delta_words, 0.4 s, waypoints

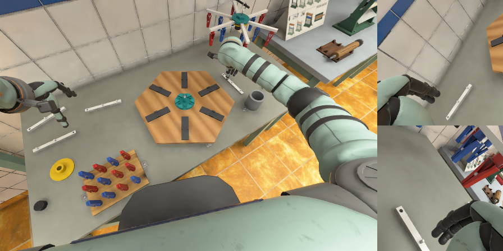R 205 507 546, 0 100 0, 69 0 72, 26, tips 13 20 104, 18 58 105, 4 59 105. L -317 338 233, 0 100 0, 19 0 -98, 81, tips 13 10 103, 18 -89 104, 3 -90 105. Base. Camera 588, 2 88 48, 100 -2 0

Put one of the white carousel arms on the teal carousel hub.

R right 30 down 37 away 22 cw 14 open 1t500500500m500500500 L right 0 B500500500
